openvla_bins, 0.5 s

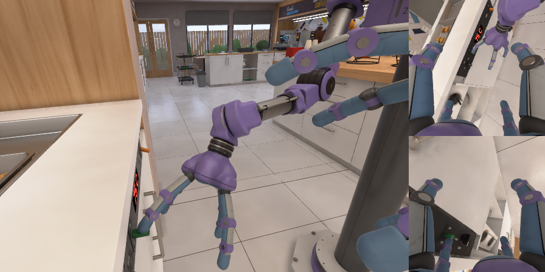R -35 208 451, -38 92 -13, 64 16 -75, 195, tips 0 -110 179, 109 0 179, 0 109 179, -114 1 177. L 146 21 214, -70 48 52, 32 -43 84, 195, tips 0 110 179, 110 0 179, 0 -110 179, -110 0 179. Camera 1144, -4 -91 -41

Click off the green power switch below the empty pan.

130 141 134 128 128 128 255 128 128 128 128 128 128 128 128 128 131 128 129 128 128 128 128 128 128 255 128 128 128 128 128 128 128 128 128 128 128 128
